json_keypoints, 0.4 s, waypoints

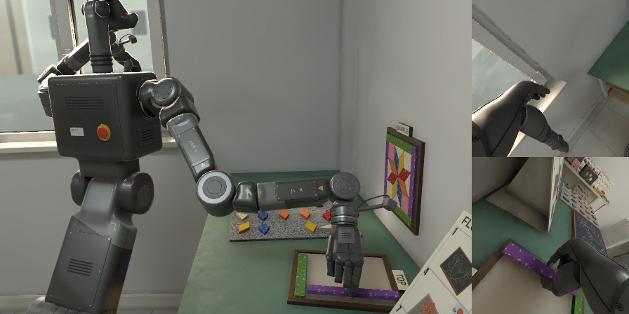R -144 -747 37, 0 0 -100, -98 -18 0, 12, tips 15 27 124, 15 63 126, 7 44 71, -10 41 63, -22 39 57. L 386 199 479, 0 0 -100, -100 0 0, 96, tips 15 12 123, 21 -106 124, 4 -106 125, -13 -107 122, -28 -104 102. Base. Camera -929 -822 527, 89 39 -23, 39 -92 -4
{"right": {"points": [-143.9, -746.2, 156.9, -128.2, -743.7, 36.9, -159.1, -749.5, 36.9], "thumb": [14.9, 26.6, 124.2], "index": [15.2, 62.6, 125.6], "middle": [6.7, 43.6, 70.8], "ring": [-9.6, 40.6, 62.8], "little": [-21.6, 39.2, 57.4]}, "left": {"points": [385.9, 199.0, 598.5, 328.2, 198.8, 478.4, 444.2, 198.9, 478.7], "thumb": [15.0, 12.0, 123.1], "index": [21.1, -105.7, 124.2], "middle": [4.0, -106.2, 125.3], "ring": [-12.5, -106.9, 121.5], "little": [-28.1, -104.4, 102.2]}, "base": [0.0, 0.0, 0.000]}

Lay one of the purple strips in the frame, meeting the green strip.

{"right": {"points": [-142.1, -746.8, 156.9, -132.0, -745.4, 36.9, -151.7, -749.1, 36.9], "thumb": [15.1, 29.2, 124.4], "index": [15.2, 60.0, 125.0], "middle": [6.6, 43.3, 71.2], "ring": [-9.7, 40.1, 62.7], "little": [-21.4, 39.1, 57.7]}, "left": {"points": [385.9, 198.8, 598.5, 328.3, 198.6, 478.3, 444.3, 198.7, 478.7]}, "base": [0.1, 0.1, 0.001]}
